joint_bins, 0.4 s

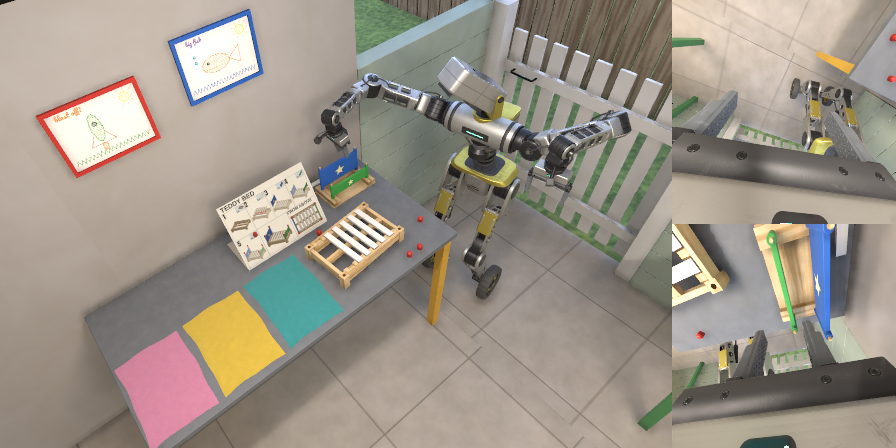R joints 130 64 -129 77 111 -104 20, 412 -455 270, -22 5 -97, -21 -98 0, 45. L joints 10 129 11 106 133 -98 19, 308 371 408, 0 0 -100, 0 -100 0, 110. Torso joints 402. Base. Camera 1588 633 1606, -47 -47 -75, -64 76 -7

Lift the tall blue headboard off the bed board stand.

91 126 132 82 122 127 86 104 128 128 128 127 128 127 128 255 127 128 128 128
